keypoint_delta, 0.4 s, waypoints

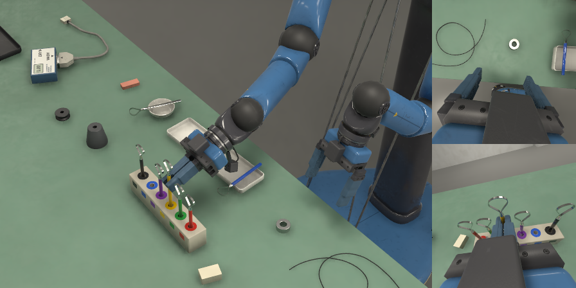R -101 1105 1056, -74 37 -56, -60 0 80, 7. L 240 1131 1069, -33 92 -22, -56 0 83, 94. Camera 1227, 0 68 73, 100 0 0

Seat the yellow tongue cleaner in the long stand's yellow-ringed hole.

R500511500497500506505500496 L500501500499499499499499499
